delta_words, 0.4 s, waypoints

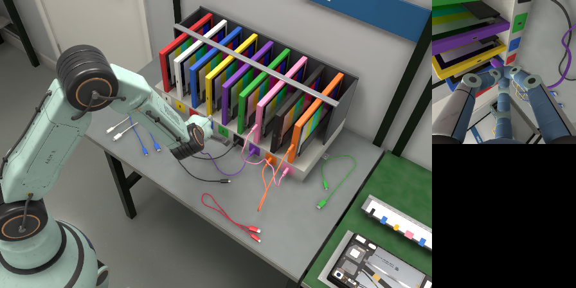R -46 1039 891, 15 61 78, -73 60 -33, 0, tips 0 -6 148, 5 2 149, -5 2 149. Base. Camera 1205, -1 79 62, 100 1 0

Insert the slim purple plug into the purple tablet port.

R right 17 up 4 away 10 cw 9 tipleft 4 open 50t500530478i463479464m537479464
